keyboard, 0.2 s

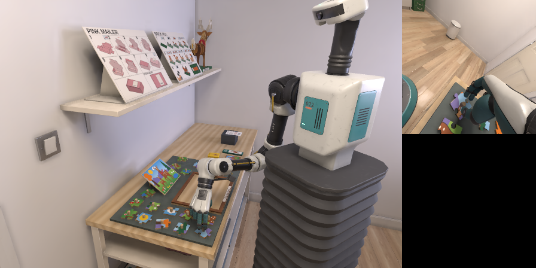R 23 684 801, 0 100 1, -26 1 -97, 21, tips 15 29 124, 24 65 125, 6 65 125, -10 40 66, -21 39 59. Base. Camera 742, 0 36 93, 100 -1 0

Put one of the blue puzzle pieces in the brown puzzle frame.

> a1 f3 x2 thumb 0 3 0 index 0 -2 0 middle 0 -3 0
